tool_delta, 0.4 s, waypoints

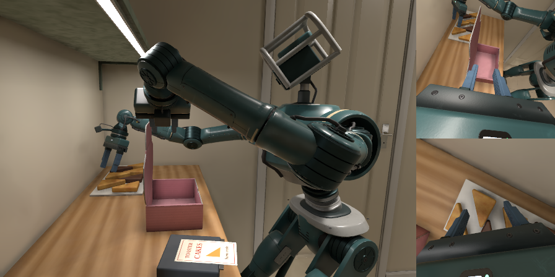R -392 288 1043, -25 93 -27, -73 0 68, 78. L -103 76 637, -10 60 79, 99 0 12, 34. Base. Camera 1224, 0 16 99, 100 -2 0

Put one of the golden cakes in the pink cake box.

R496500556499500502500 L500500500500500500500 B500500500
